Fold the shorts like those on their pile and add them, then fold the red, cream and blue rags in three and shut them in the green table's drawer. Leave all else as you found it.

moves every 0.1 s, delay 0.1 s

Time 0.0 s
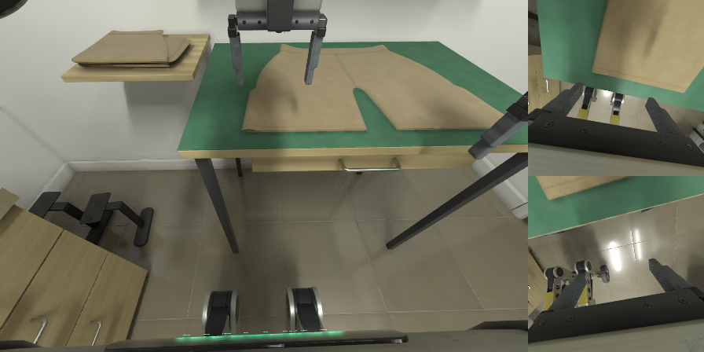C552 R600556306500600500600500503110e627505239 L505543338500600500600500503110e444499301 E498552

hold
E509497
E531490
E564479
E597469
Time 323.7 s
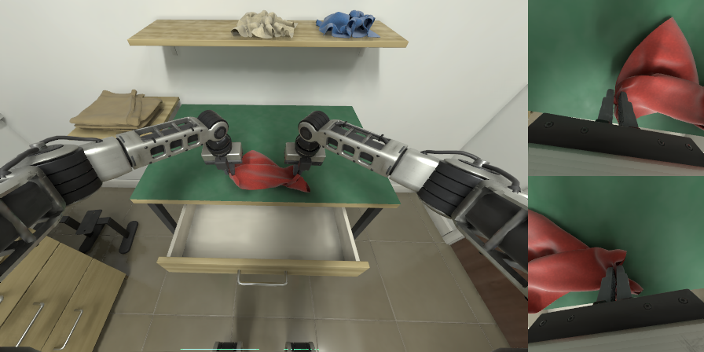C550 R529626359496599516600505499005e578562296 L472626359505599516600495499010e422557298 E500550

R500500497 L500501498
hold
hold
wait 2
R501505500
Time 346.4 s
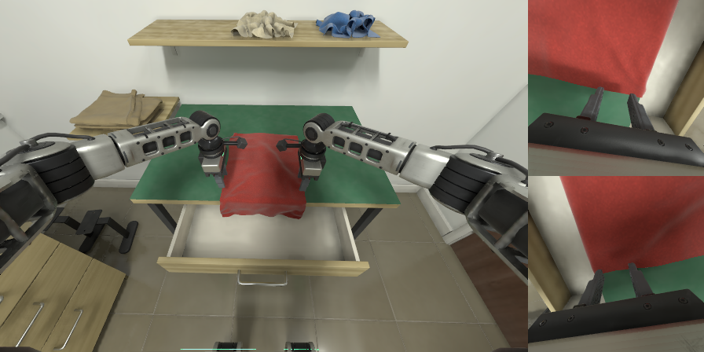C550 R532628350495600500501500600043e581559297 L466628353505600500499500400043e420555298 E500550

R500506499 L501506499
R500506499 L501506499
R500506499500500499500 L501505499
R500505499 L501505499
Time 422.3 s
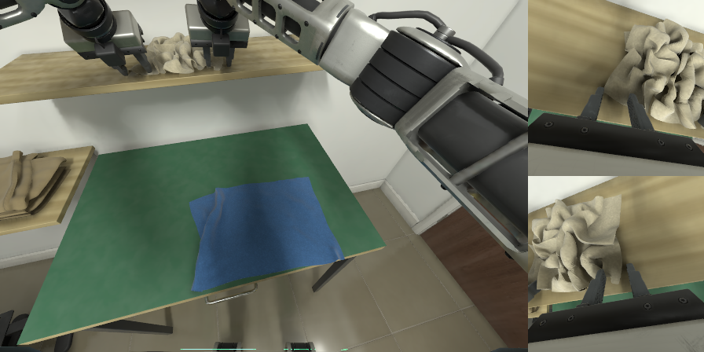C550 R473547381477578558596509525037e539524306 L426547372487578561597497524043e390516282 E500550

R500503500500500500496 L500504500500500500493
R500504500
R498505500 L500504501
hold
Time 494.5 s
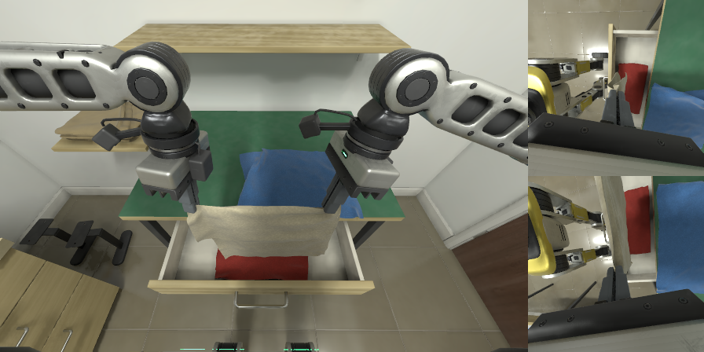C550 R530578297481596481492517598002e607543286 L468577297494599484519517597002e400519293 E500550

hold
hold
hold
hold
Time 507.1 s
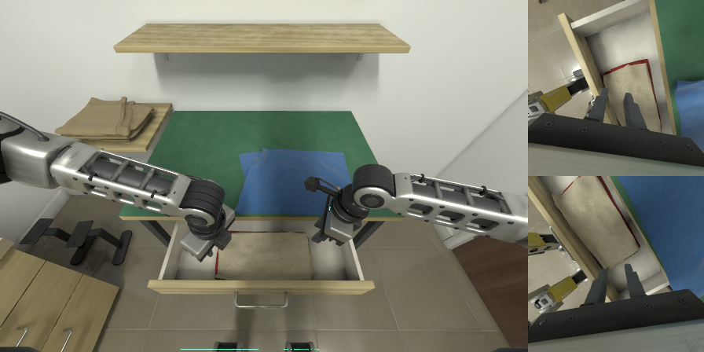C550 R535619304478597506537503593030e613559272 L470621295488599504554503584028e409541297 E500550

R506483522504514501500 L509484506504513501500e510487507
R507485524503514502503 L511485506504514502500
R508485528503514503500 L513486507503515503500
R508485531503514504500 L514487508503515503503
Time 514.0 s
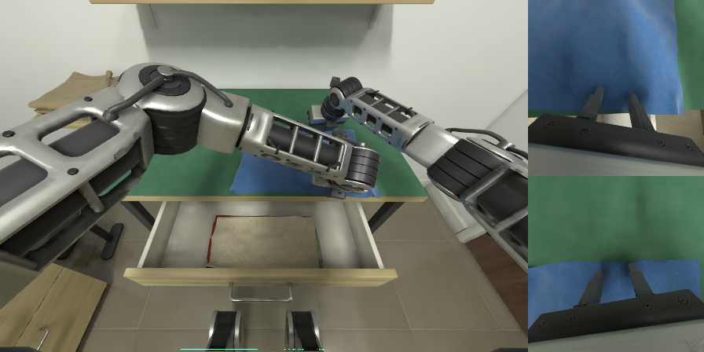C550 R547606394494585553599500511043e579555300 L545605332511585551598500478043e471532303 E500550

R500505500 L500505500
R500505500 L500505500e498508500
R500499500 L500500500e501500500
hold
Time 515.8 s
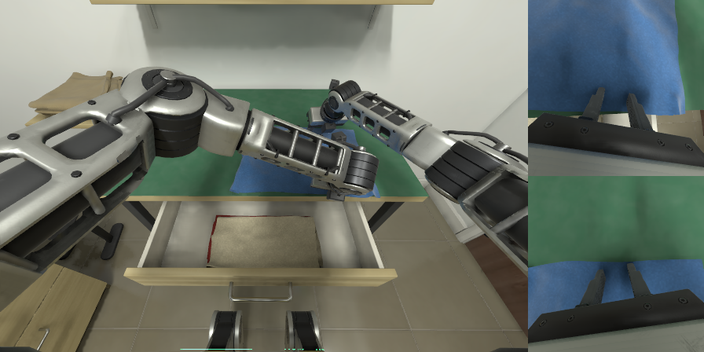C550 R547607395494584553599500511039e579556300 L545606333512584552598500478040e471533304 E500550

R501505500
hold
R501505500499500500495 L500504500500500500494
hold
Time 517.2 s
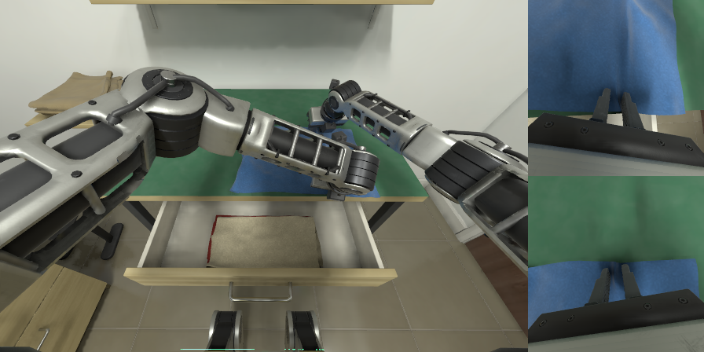C550 R547607395494584554599500511022e579556300 L545606333511584552598500478021e471533304 E500550

R500505500499500500494 L500504500500500500495
hold
L499503500499500500500
hold
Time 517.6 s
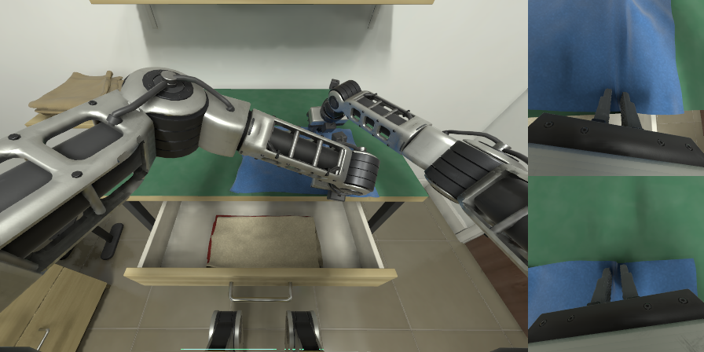C550 R547607395494584553599500511017e579556300 L545606333512584553598500478017e472533304 E500550

R500506500499500500494 L500504500499500500494
hold
R500505500
hold
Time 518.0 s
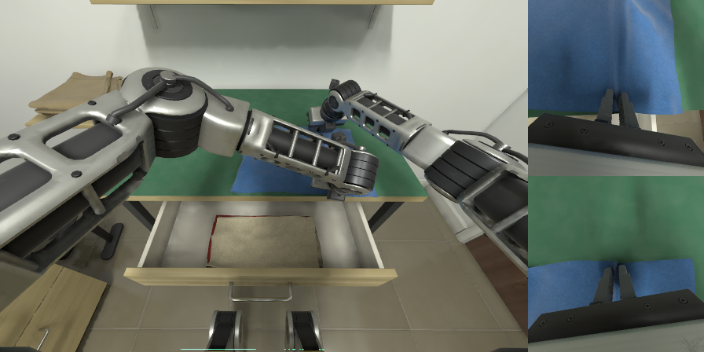C550 R547607395494585553599500511012e579556300 L545606333512584552598500478012e471533304 E500550

R500505500499500500494 L500504500499500501494
R500505500499500500494 L500504500499500500494
hold
hold
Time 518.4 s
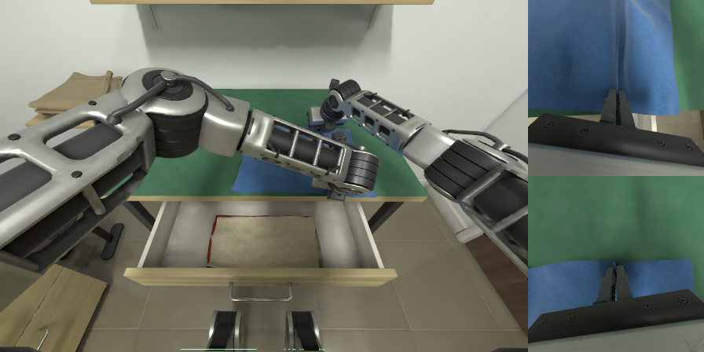C550 R547607395494585553599500511005e579556300 L545606333512584552598499479004e471533304 E500550

L499503500
R500505499500500500490
L500504500
hold
R501506500 L500503500
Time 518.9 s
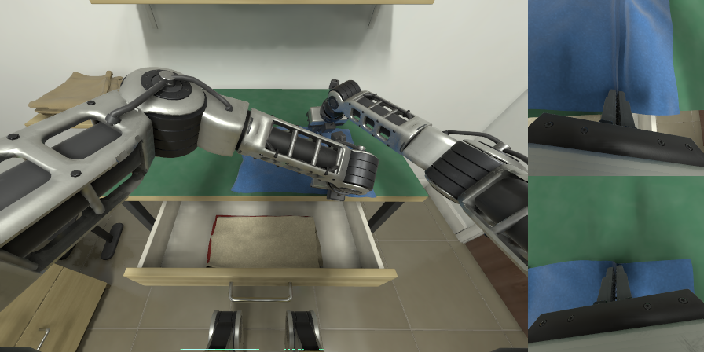C550 R547607395494584554599499511004e579556300 L545606333512584552598499479004e471533304 E500550

hold
hold
hold
L500504500
hold
hold
L500503500
hold
hold
R501505500 L500504500
hold
hold
L500503500
R501506500
hold
hold
L500504500
hold
R501505500
hold
R501506500 L500503500
hold
hold
hold
L500504500
R501505500
hold
hold
R501506500 L500503500
hold
hold
hold
L500504500
hold
R501505500
hold
R501506500 L500503500
hold
hold
hold
L500504500
R501505500
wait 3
L500502500
R501504500
R501503500 L500501500
R501502500 L500500500
hold
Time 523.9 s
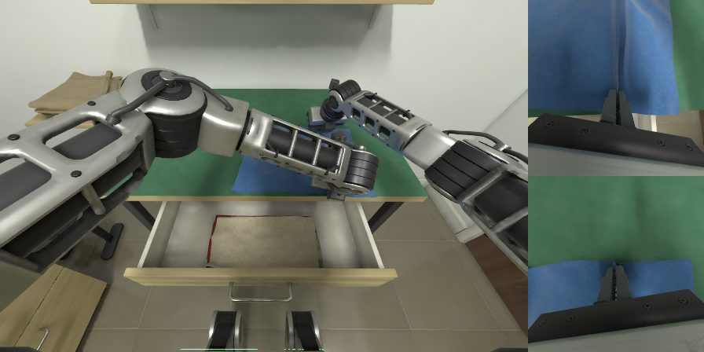C550 R547607395494584553599499511004e579556300 L545606332512585552598499479003e471533304 E500550

L500500500
hold
hold
L500500500500500500506
hold
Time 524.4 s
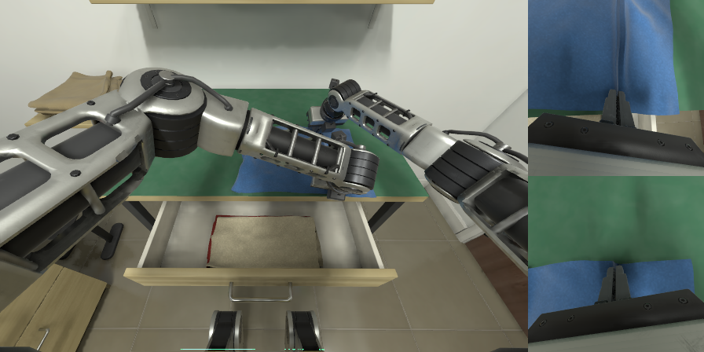C550 R547607395494585553599500511002e579556299 L545606332512585552598499479005e471533304 E500550

L500500500500500501497
hold
L500500500500500500506
hold
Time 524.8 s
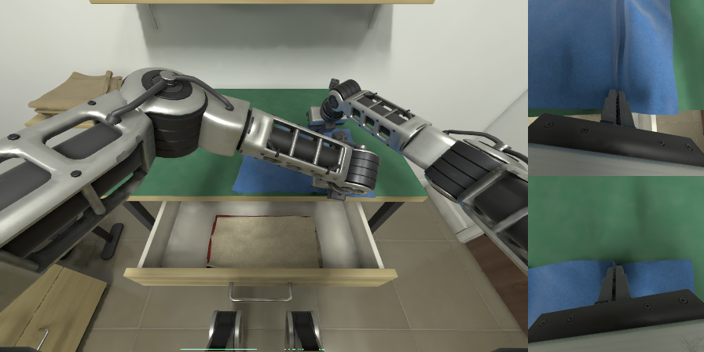C550 R547607395494585553599500511002e579556299 L545606332511585552598500478004e471533303 E500550

hold
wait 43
L500501501500500500495
hold
L500500500
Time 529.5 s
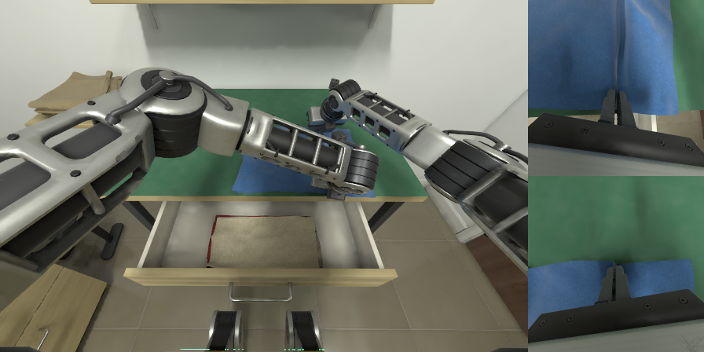C550 R547607395494584553599500511002e579556300 L545606332512585552598500479003e471533304 E500550

hold
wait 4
R501500499 L500499500
R501495499e500493500 L500493500e500492500
R501487500e499485500 L500485500e500484500
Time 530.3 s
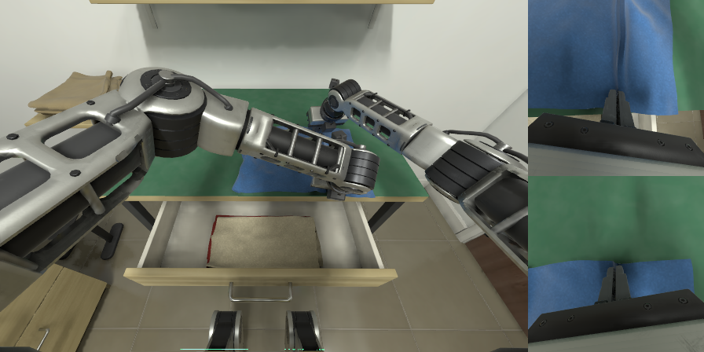C550 R547606394494585553599500511002e579556299 L545606332512585552598500479003e471533303 E500550

R501478500e499478501 L500479500e500478500
R500474500e501476501 L500475500e500476500
R500472500e501476501 L500473500e499476501
R500474500e500477500 L500474500e499477500
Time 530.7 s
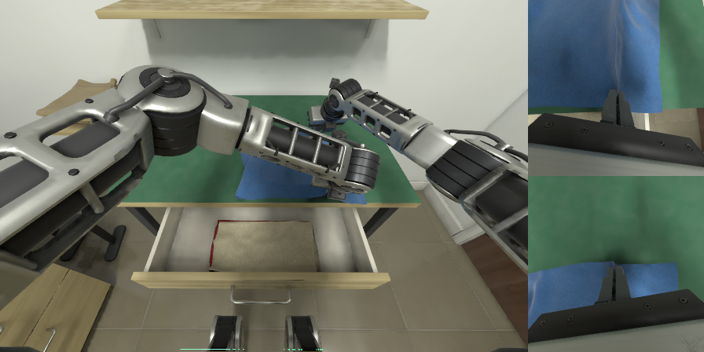C550 R547606394495585553599499511002e579556299 L545605332512585552598500479003e471534304 E500550

R500476500e500477500 L500477500e500477500
R500478500e500477500 L500478500e500477500
R500478500e500477500 L500478500e500477500
R500478500e499477500 L500478500e500477500
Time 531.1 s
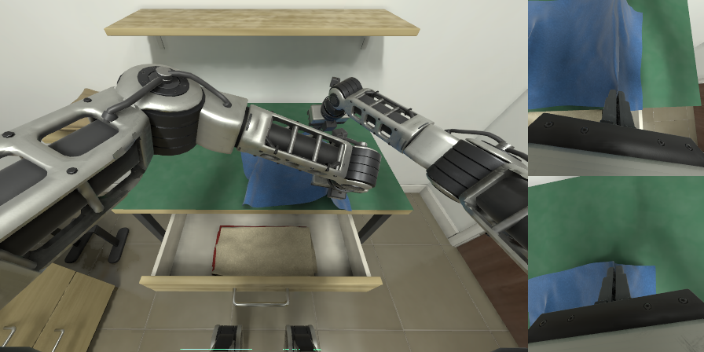C550 R547605394495585553599499511002e579556299 L545605332512585552598500479003e471534304 E500550

R500479500e499477500 L500479500e501478500
R499484500e498479500 L501484500e501481499
R500492500 L500492500e502488499
R500498500e499497500 L500498500e500496500
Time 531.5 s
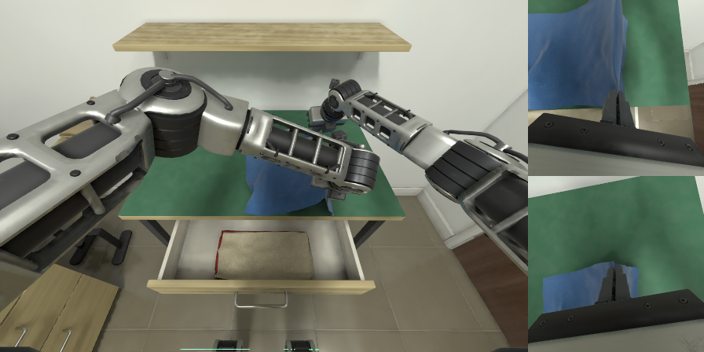C550 R547607394494585553599500511002e579557299 L545607332512585552598500478003e471534304 E500550

hold
hold
L500498500
hold
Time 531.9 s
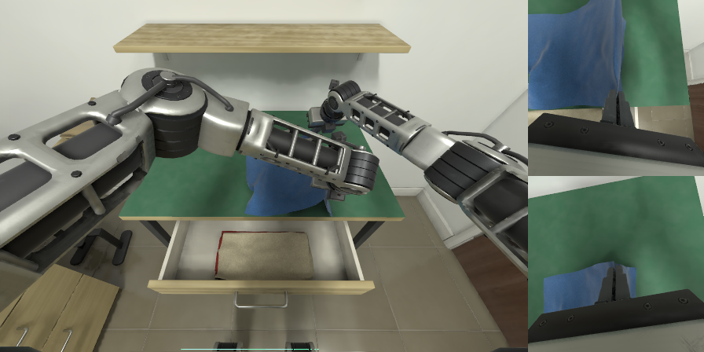C550 R547607394494585553599499511002e579556299 L545607332512585552598500478003e471533303 E500550

hold
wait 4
R498497500 L497497500500501500500
R494494500499501500500 L493494500
R489488500 L489489500
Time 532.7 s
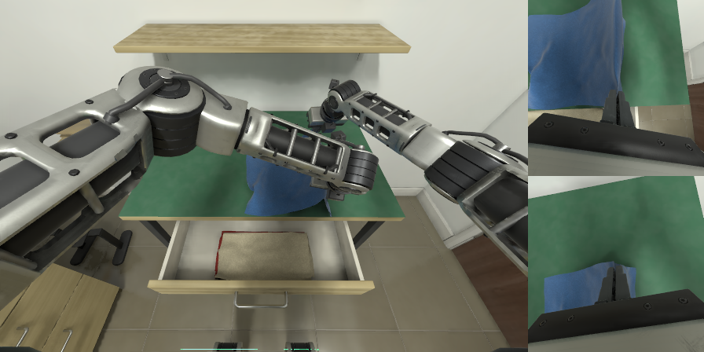C550 R546607394495585553599499511002e579556299 L544606332512585552597500478003e471533304 E500550

R486484499499502500500 L485485499499501500500
R484481499 L482483499
R483481498499502500500 L480482499499502501500
R484480498499502500500 L480482498499502501500
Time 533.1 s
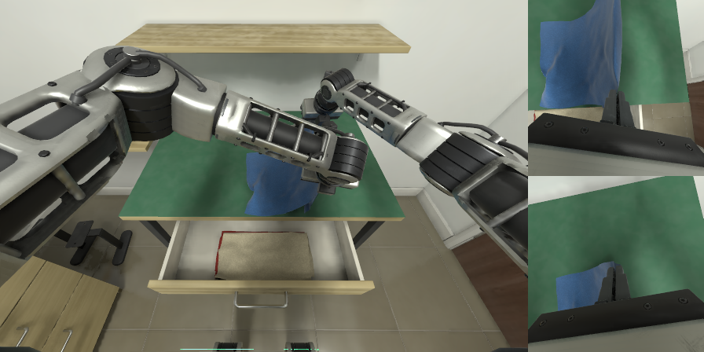C550 R540600394496585552600500509002e576553301 L537599332513585551597500476003e464529306 E500550

R485480498499502500500 L480481498499502501500
R486481497499502500500 L480481498e479483502
R488481497499502500500 L480482498498501500500
R490481497498503501500 L480482498498502500500
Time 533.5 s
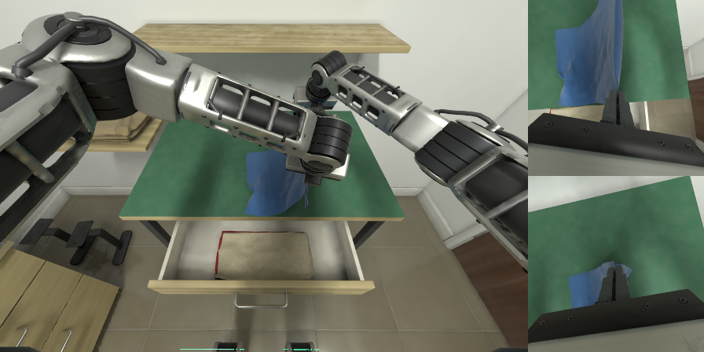C550 R534591393498586551600500505002e573550303 L529591331513586550597500474003e454522307 E500550

R490481497498504501500 L480482498498504501500
R491482495498505500500 L481482497498505501500
R491481495498506500500 L481481496498505501500
R492480494497506500500 L480481495498506501500
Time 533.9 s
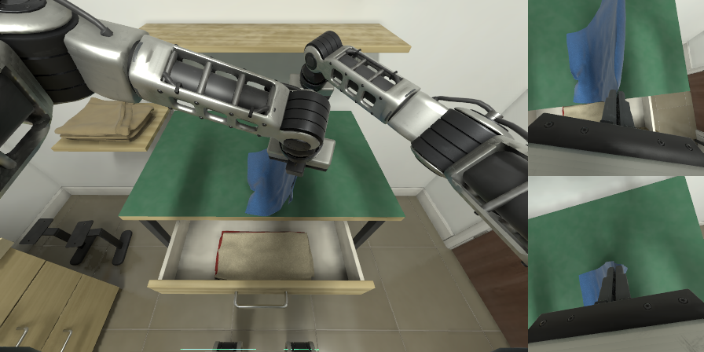C550 R530583391500588548600500499002e570546305 L520583330516587546595500468003e444517307 E500550

R492481493497507500500 L480481495498506501500e475484494
R492481491498507500500e495487503 L480481495498506501500e475486493
R493481491498506500500 L480481495498506501500e475489493
R495482490497506500500 L480482495498506501500e475490492
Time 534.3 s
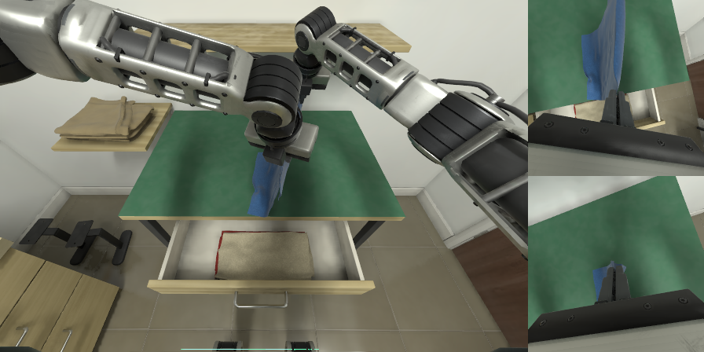C550 R527575388505589545599500489002e567541306 L512575328519589542592500460003e433511305 E500550

R495483489497506501500 L480483494498506501500
R496483489498506500500 L480484494498506501500
R497483488498507500500 L481484494498506501500
R499485487497508501500 L481485493498507501500
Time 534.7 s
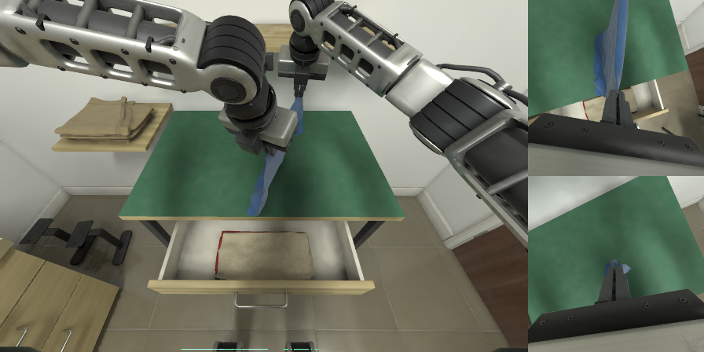C550 R525568383508591541598500481002e565537307 L503568325521590538588500452003e422507301 E500550

R500486485496509501500 L481486493498508502500
R502485482496510501500 L480486492497510502500
R502485479496511501500 L479485491497511502500
R503486476495512501500 L479485490497512502500
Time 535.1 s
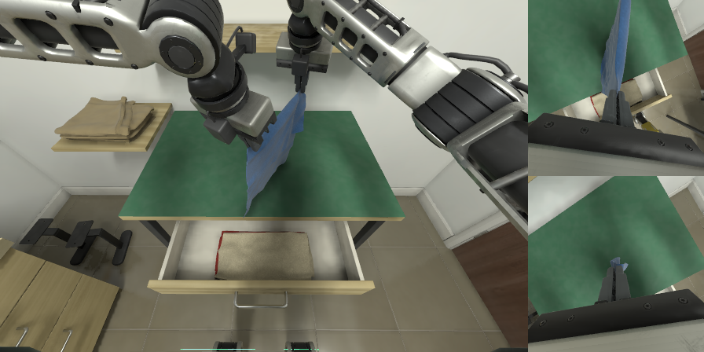C550 R525561376512593535595500467002e565535308 L495561322524592532581500441003e412506296 E500550

R503486474495513502500e506492500 L479486489496512503500
R504487472495513502500e510487500 L480487489496511503500
R504488470495512502500e514484499 L481488489497511502500
R504490469495512501500e515484498 L482490490497512502500
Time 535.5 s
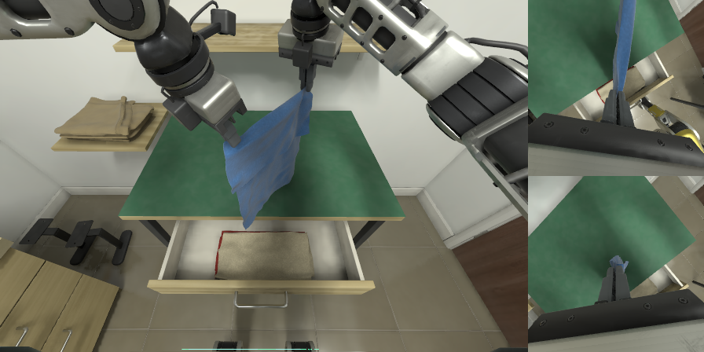C550 R526555365515595527587500451002e568532307 L486555317526594523569499428003e402506290 E500550

R504492470495512501500 L483492490497512502500
R504495471495512502500e513488496 L486495490496511502500
R503499471494512502500e514487496 L489499490496511502500
R504500471495512502500e516487495 L490500491497511502500
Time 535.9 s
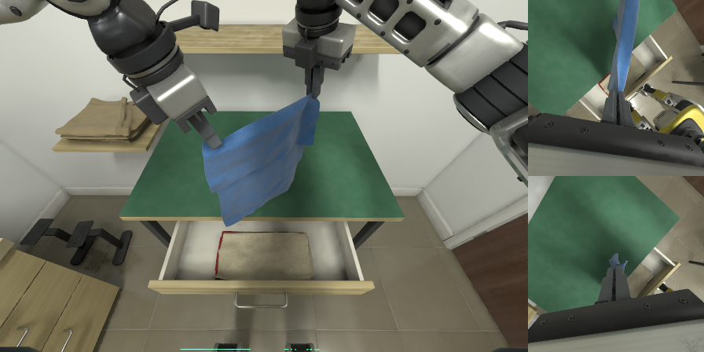C550 R528553352517597518577498436002e574527306 L480553313527595514556497417002e396507286 E500550

R504501470496511502500e515490495 L491501491498510502500
R504501470496511502500e516489494 L491501491498510502500
R504502470496511502500e516487493 L492502491498510502500
R504503470496511502500e516483492 L492502492498510501500
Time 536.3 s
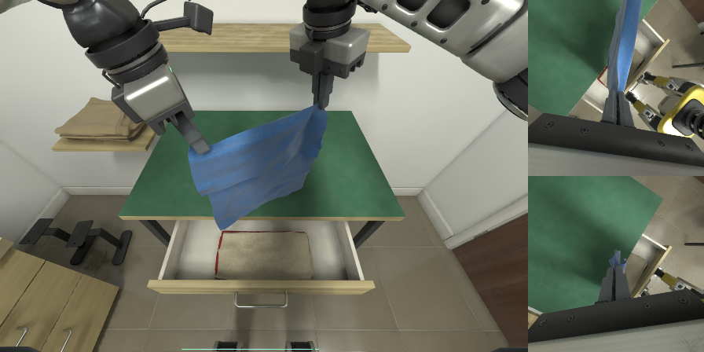C550 R529553340517598510566496425002e581522304 L476553309526596507543495410003e394509284 E500550

R503503469496511502500e516484491 L493503492497510501500
R503503469496511502500e515486491 L494503492497510501500
R503504470496510503500e516488490 L494504492498510501500
R503505472496510503500e515489490 L494504492498511501500
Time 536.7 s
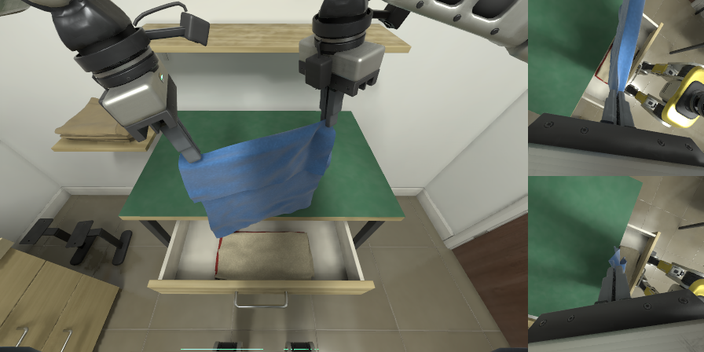C550 R531554327515599503553494416002e587515300 L473554306525597500529493405003e392510282 E500550

R502504473496511502500e512489491 L495504492498510501500
R501504474496511502500e510488491 L496504493498510502500
R501505476496510502500e509488491 L496506493498509502500
R501508478496508501500e507491493 L497508493497508501500
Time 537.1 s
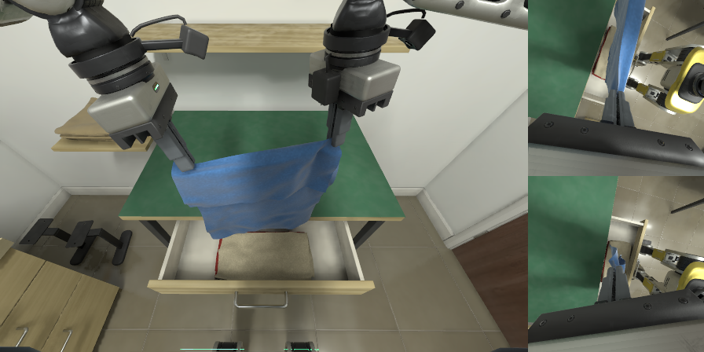C550 R532556315512599495540491409002e593510296 L471556302523597494515490402003e391512282 E500550

R500512479497507501500e506496495 L497511493497507500500
R499516480497506501500 L497516494498506500500
R500519480497506501500 L497520494498506501500
R500522481497506500500 L498522494498506501500
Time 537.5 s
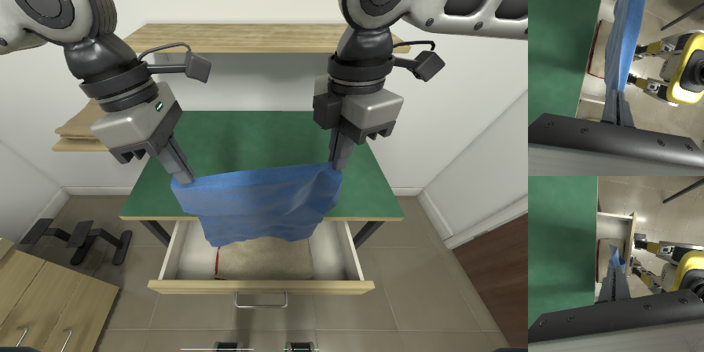C550 R532561307510599490531487406002e596509294 L470562300522597488505487401002e390515282 E500550

R499524483497506500500 L498524495498506500500
R499525485497506501500 L498525495498506500500e498507500
R499523486498505501500 L498523496498505500500e500507501
R500518490499503501500 L499518497499504501500
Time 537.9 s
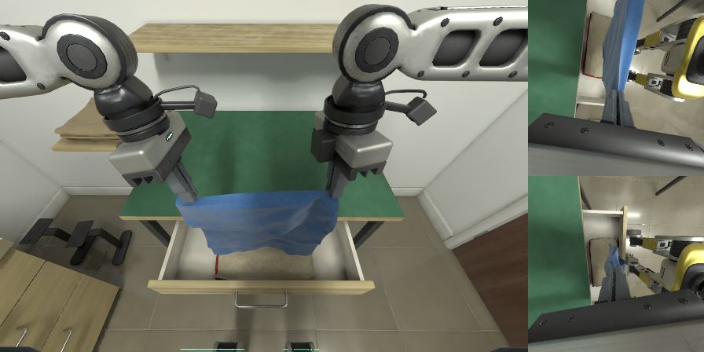C550 R531572299508599485522484404002e598514294 L469572297520596483496484401002e390519283 E500550

R500512494499502500500 L500512498
R500506497499502500500 L500506499500501500500
hold
hold
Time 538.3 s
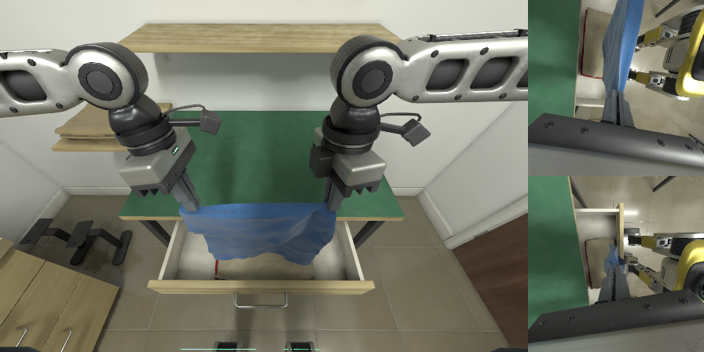C550 R531576297507598484519483403002e598516294 L469576297519596482493483402002e390521283 E500550

hold
hold
hold
hold
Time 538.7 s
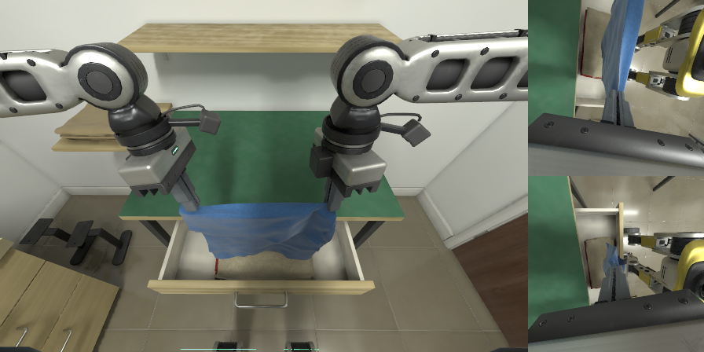C550 R531576297507598484519483403002e598516294 L469576297519596482493483402002e390521283 E500550

hold
hold
hold
hold
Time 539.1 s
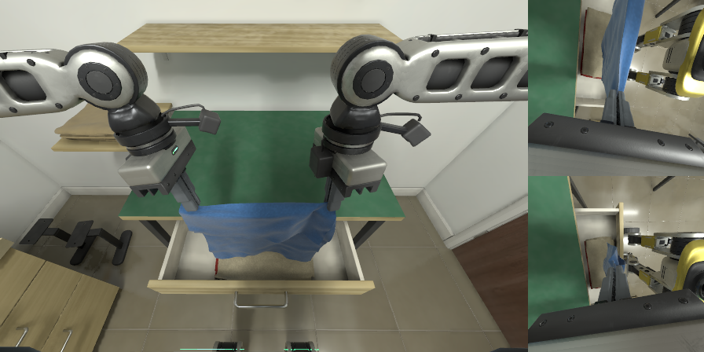C550 R531576297507598484519483403002e598516294 L469576297519596482494483402002e390521283 E500550

hold
hold
hold
hold
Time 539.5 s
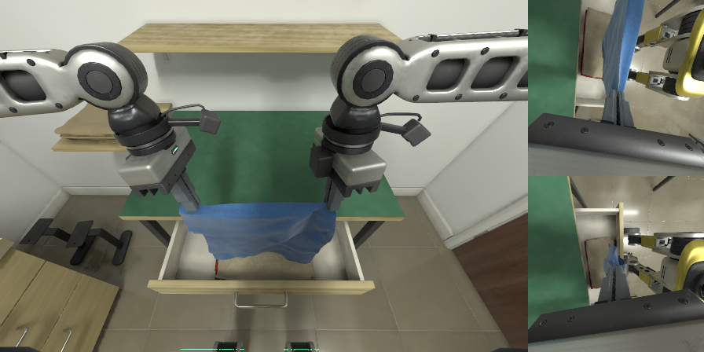C550 R531576297507598484519483403002e598516294 L469576297519596482494483402002e390521283 E500550

R500501498 L500501497
R500502495499500500500 L500501494499500501500
R501503490 L500502491498500501500
R501504487498500500500 L500504488497500500500
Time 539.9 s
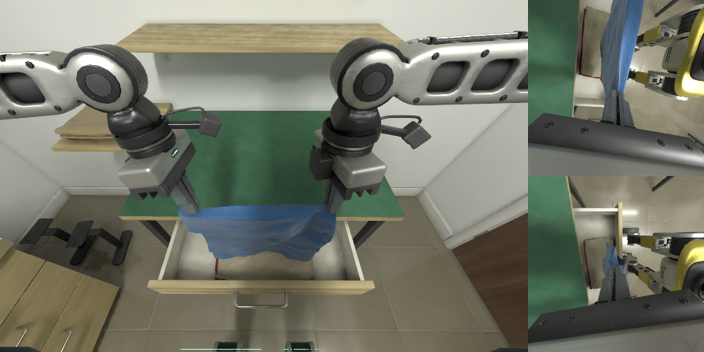C550 R531576296507598483519482404002e598517294 L469576295519596481494482402002e390521283 E500550

R501506487497499500500 L500506486
R501507487 L500507486498500500500
R501508488498500500500 L500508488497500500500
R501509490 L500508490
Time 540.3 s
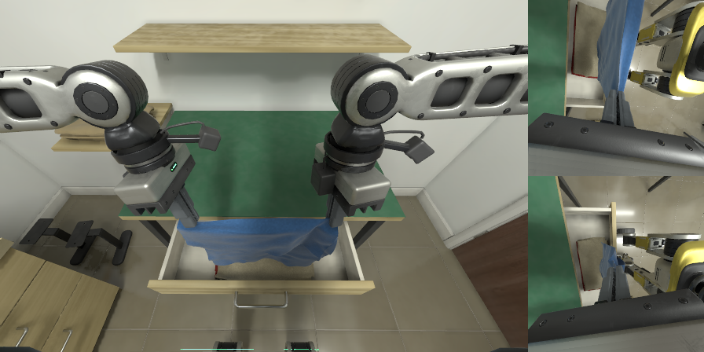C550 R531579290507598480520479404002e599518294 L469579289519596478494479402002e389522282 E500550

R500511491498500500500 L500510492
R500512492 L500512492499501501500
R500513494499500499500 L500513493
R500512495 L500513495499500500500
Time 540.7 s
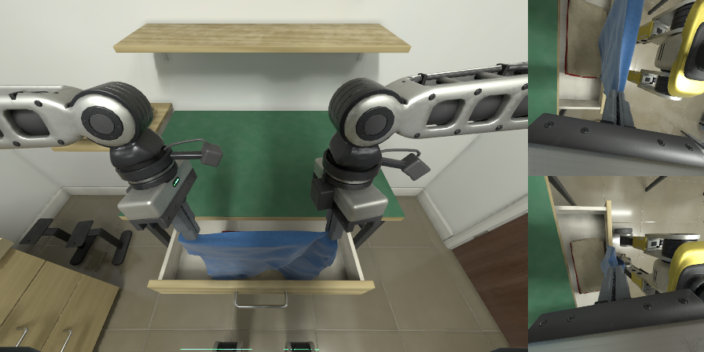C550 R531584286507597478520477405002e599521294 L469584286519595476493477403002e389525282 E500550

R500510497 L499510497
R500507499 L499507499
R501505501 L500505501
R501505504 L500505504
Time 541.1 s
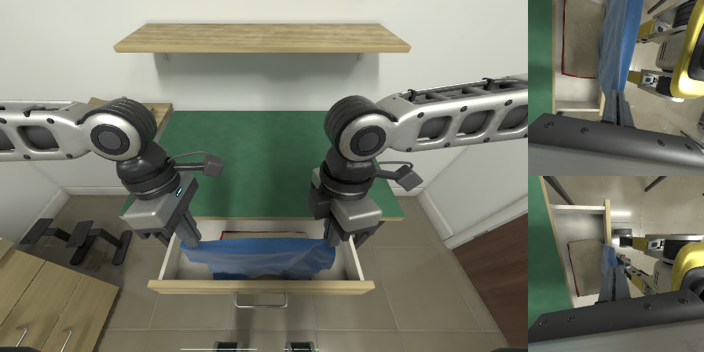C550 R531588285508597478520477405002e599523295 L469588285519595475494476403002e389527282 E500550

R500507509501500500500 L500507509501500500500
R500509512502500500500 L500509512503500500500e501500502
R500511514503500500500 L499511514503500500500e503500503
R500512515504500500500 L499512515503500500500
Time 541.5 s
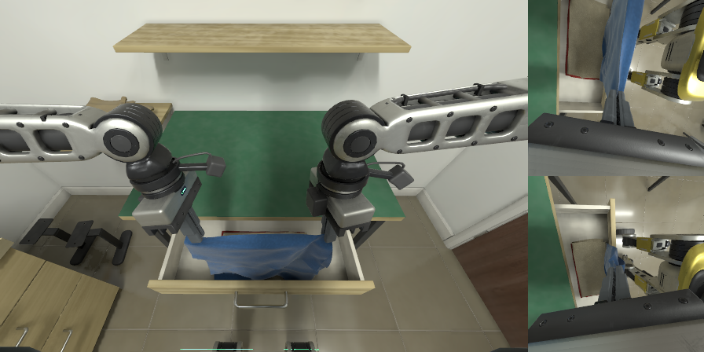C550 R532591289508598480520478404002e598525295 L469591289519596478494478403002e389528283 E500550

R500513515504500500500e497502502 L500513515504500501500
R500513515504500500500 L500513516504500501500
R500512515504500500500 L500513516504500500500
R500513515504500500500 L499513515504500500500
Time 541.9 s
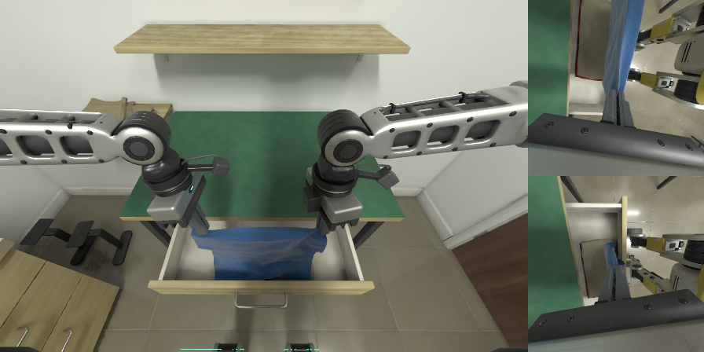C550 R531597296507599485520484403002e597527296 L469597295519597482494483402002e391529285 E500550

R500513515504500500500 L499513514504500500500
R500513515504500501500 L500513515504500500500
R500513515504500501500 L500513515504500500500
R500513514503500500500 L500513514503500500500
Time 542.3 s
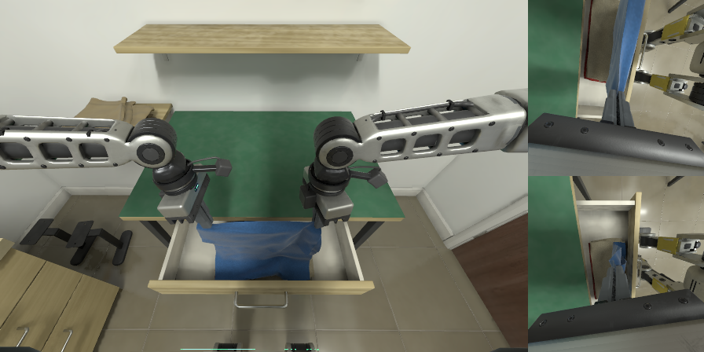C550 R531603302507599491520489403002e596529297 L469603302519597488494489401002e392532286 E500550

R500514514503500500500 L500514513503500500500
R500514514503500500500 L499514513503500500500
R500514513503500500500 L499514513503500500500
R500514513503500500500 L500514513503500500500
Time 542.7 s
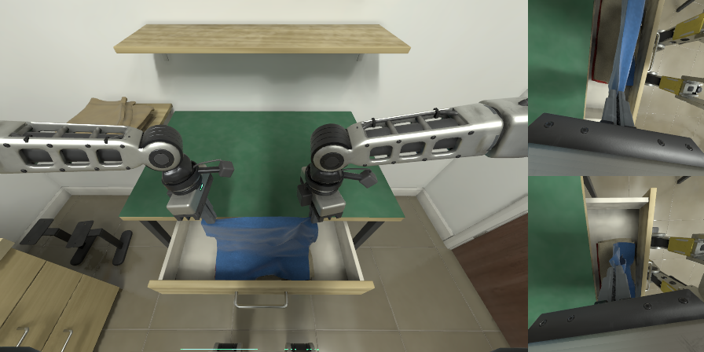C550 R531609308507600494520493402002e595532297 L469609307519598492494493400002e394535287 E500550

R500514513503500500500 L500515514503500500500
R501515513503500500500 L500515514503500500500
R500515513503500500500e494504503 L500514513503500501500
R500514513503500500500 L500514512503500501500
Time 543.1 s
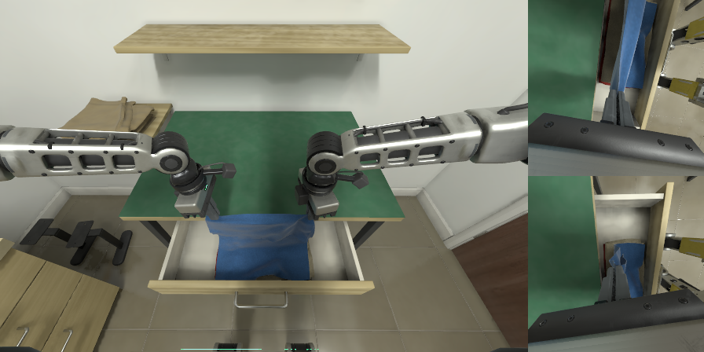C550 R531615313507600499520497402002e594535298 L469615313519598496494497400002e395537288 E500550

R500514513503500500500 L500515512503500500500
R500514512503500500500 L499515513503500500500
R500514512503500500500 L499514512503500500500
R500512511 L500512510503500500500
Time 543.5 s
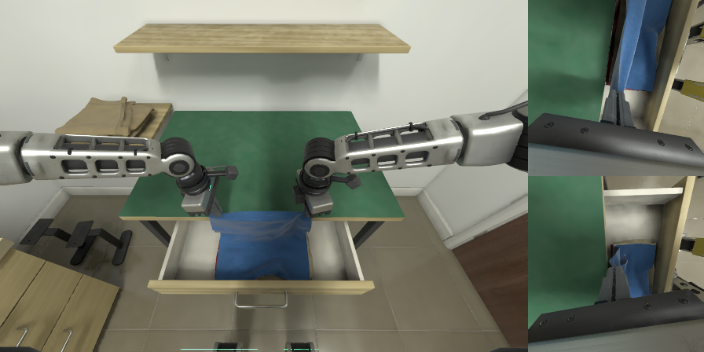C550 R531621319507600503520501402002e591537299 L469621318519598499494501400002e398540290 E500550

R500510508502501500500 L500509508
R500507505 L500506505501500500500
L499503503
L500501501
